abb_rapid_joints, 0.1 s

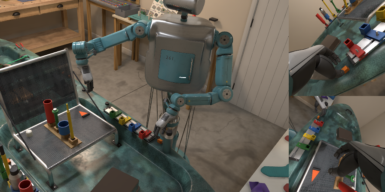R joints 10 62 10 104 75 -97 -29, 363 -460 247, -23 -20 -95, 73 61 -30, 44, tips 15 17 125, 23 76 125, 7 76 126. L joints 29 14 -63 95 10 -64 35, 405 -13 43, -1 1 -100, -86 51 1, 28, tips 15 -25 124, 24 -68 125, 7 -68 125. Torso joints 467. Base. Camera 1565 93 1066, -82 -15 -55, -22 97 6
T_ROB_R: MoveAbsJ [10.1,61.6,10.0,103.8,75.2,-96.5,-29.4], vmax, fine, tool0;
T_ROB_R: g_MoveTo 43.7;
T_ROB_R: Set_thumb [15.1,17.4,124.5];
T_ROB_R: Set_index [23.4,76.1,125.2];
T_ROB_R: Set_middle [6.7,76.2,125.6];
T_ROB_L: MoveAbsJ [29.0,14.3,-62.7,94.9,10.2,-64.3,34.9], vmax, fine, tool0;
T_ROB_L: g_MoveTo 28.0;
T_ROB_L: Set_thumb [15.2,-25.4,124.5];
T_ROB_L: Set_index [23.6,-68.2,125.3];
T_ROB_L: Set_middle [6.8,-68.4,125.4];
Set_torso [466.5];
Set_base [0.0,0.0,0.0];

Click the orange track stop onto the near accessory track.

T_ROB_R: MoveAbsJ [10.0,61.6,10.0,103.8,75.1,-96.5,-29.3], vmax, fine, tool0;
T_ROB_R: g_MoveTo 43.6;
T_ROB_R: Set_thumb [15.2,17.4,124.5];
T_ROB_R: Set_index [23.4,76.3,125.2];
T_ROB_R: Set_middle [6.7,75.9,125.6];
T_ROB_L: MoveAbsJ [28.2,14.4,-62.6,93.7,9.1,-62.2,35.3], vmax, fine, tool0;
T_ROB_L: g_MoveTo 27.7;
T_ROB_L: Set_thumb [15.3,-25.2,124.5];
T_ROB_L: Set_index [23.3,-68.4,125.4];
T_ROB_L: Set_middle [6.8,-68.5,125.4];
Set_base [0.0,-0.1,0.0];
